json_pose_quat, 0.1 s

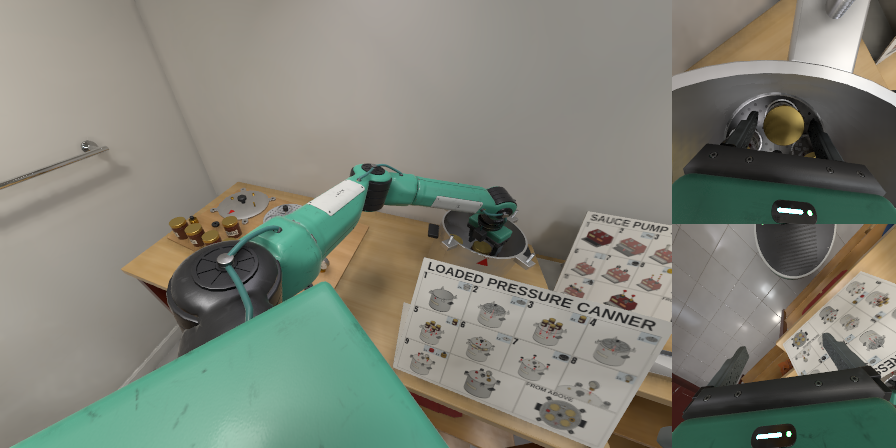R 397 -149 1146, 0 0 -100, 0 100 0, 110. L 806 242 886, 29 -6 -96, -14 -99 1, 74. Base. Head 57 41. Camera 102 71 1452, 40 63 -66, 84 -54 0
{"right": {"position": [0.397, -0.149, 1.146], "rotation": [0.001, 0.000, -1.000, 0.000], "gripper": 0.110}, "left": {"position": [0.806, 0.242, 0.886], "rotation": [0.018, 0.986, -0.070, 0.148], "gripper": 0.074}, "base": [0.000, 0.000, 0.000], "head": [0.999, 0.719]}

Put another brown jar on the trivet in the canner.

{"left": {"position": [0.806, 0.242, 0.892]}, "head": [0.997, 0.720]}
